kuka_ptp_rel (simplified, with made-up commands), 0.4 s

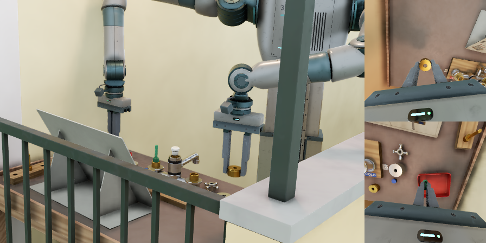R joints 39 106 -104 116 -114 28 -130, 161 -637 92, 0 0 -100, -48 -88 0, 8. L joints 79 -5 -101 78 -99 78 -105, 551 -157 173, 0 0 -100, -18 -98 0, 39. Torso joints 896. Base. Camera 1998 -38 701, -95 -18 -26, -20 98 4

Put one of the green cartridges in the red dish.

R: PTP_REL {A1 -0.10, A2 -0.26, A3 -0.18, A4 -0.22, A5 -0.33, A6 -0.27, A7 0.33}
R: GRIP(0.3)
L: GRIP(26.2)
